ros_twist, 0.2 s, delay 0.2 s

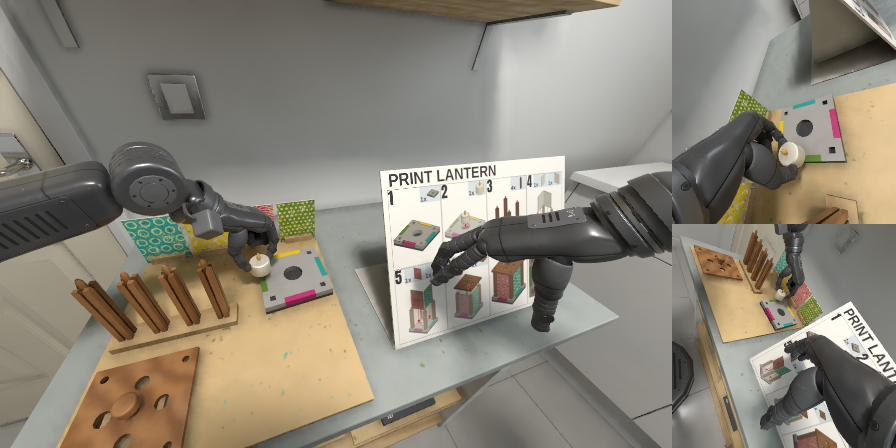R 356 -248 162, 0 0 -100, 71 71 0, 96, tips 15 -12 123, 21 106 124, 4 106 125, -13 107 122, -28 104 102. L 551 63 79, -1 0 -100, -61 80 1, 20, tips 15 -23 124, 16 -70 125, 6 -45 63, -10 -42 56, -22 -41 51. Base. Head -10 21. Camera 215 -18 397, 80 -17 -58, -18 -98 4

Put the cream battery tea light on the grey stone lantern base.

right_twist: {linear: {x: 0.000, y: -0.002, z: 0.000}, angular: {x: 0.00, y: 0.00, z: 0.00}}
right_gripper: {position: 0.096}
right_thumb: {thumb_x: 0.000, thumb_y: 0.000, thumb_z: 0.000}
right_index: {index_x: 0.000, index_y: 0.000, index_z: 0.000}
right_middle: {middle_x: 0.000, middle_y: 0.000, middle_z: 0.000}
right_ring: {ring_x: 0.000, ring_y: 0.000, ring_z: 0.000}
right_little: {little_x: 0.000, little_y: 0.000, little_z: 0.000}
left_twist: {linear: {x: 0.005, y: -0.075, z: -0.032}, angular: {x: 0.00, y: 0.00, z: 0.00}}
left_gripper: {position: 0.004}
left_thumb: {thumb_x: 0.000, thumb_y: 0.000, thumb_z: 0.000}
left_index: {index_x: 0.000, index_y: 0.000, index_z: 0.000}
left_middle: {middle_x: 0.000, middle_y: 0.000, middle_z: 0.000}
left_ring: {ring_x: 0.000, ring_y: 0.000, ring_z: 0.000}
left_little: {little_x: 0.000, little_y: 0.000, little_z: 0.000}
cmd_vel: {linear: {x: 0.000, y: 0.000}, angular: {z: 0.00}}
head: {pan: 0.00, tilt: 0.00}
